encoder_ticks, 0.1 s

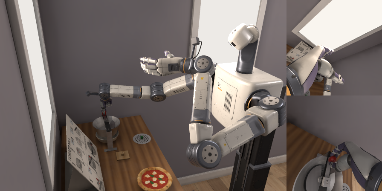R joints 56 31 -22 46 0 -96 87, 641 -552 172, 2 2 -100, -16 -99 -2, 17, tips 15 29 124, 25 60 125, 6 62 125, -10 43 56, -22 42 51. L joints 72 13 -32 128 38 -84 136, 463 -57 670, 20 -98 4, -97 -19 17, 96, tips 15 12 123, 21 -106 124, 4 -106 125, -13 -107 122, -28 -104 102. Torso joints 854. Camera 792 916 965, -25 -87 -42, -96 27 0
2681,2402,1803,2566,2043,956,3037,17,15,29,124,25,60,125,6,62,125,-10,43,56,-22,42,51,2872,2198,1680,3509,2475,1090,3596,96,15,12,123,21,-106,124,4,-106,125,-13,-107,122,-28,-104,102,854

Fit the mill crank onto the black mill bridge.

2680,2400,1808,2565,2037,938,3063,2,18,54,116,22,46,119,6,53,121,-10,43,56,-22,42,51,2872,2198,1680,3509,2475,1089,3596,96,15,12,123,21,-106,124,4,-106,125,-13,-107,122,-28,-104,102,854
